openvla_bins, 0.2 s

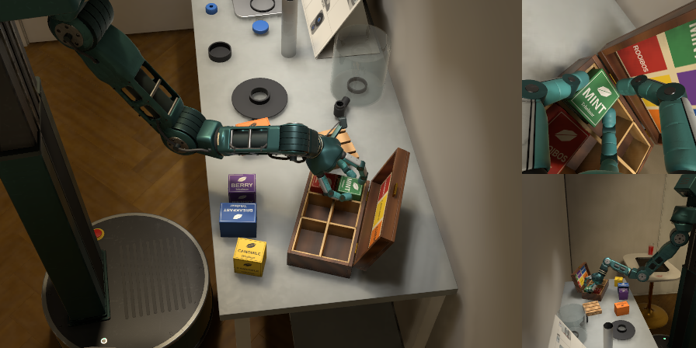R 223 21 1703, 69 57 45, 12 52 -85, 42, tips 0 -35 152, 16 9 148, -30 17 152. Base. Camera 2253, -1 -61 -79

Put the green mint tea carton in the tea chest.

128 128 128 128 128 128 47 128 125 129 128 128 128 123 131 130 128 128 128
